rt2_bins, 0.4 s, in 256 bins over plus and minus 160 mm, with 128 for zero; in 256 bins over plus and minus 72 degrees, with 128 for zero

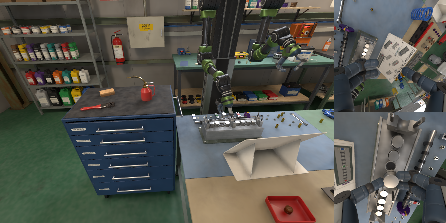R 514 -157 176, 0 0 -100, -94 -33 0, 22, tips 0 -20 129, 12 20 130, -12 19 131. L 503 183 465, 43 -5 -90, 83 41 38, 44, tips 0 31 129, 12 -30 131, -12 -30 131. Base. Camera 1370 -577 802, -83 4 -56, 6 100 -2

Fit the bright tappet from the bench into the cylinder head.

0 128 129 101 125 129 128 240 128 128 128 128 128 128 128 128 128 128 128 128 128 128 128 166 128 128 128 128 128 128 128 128 128 128 128 128
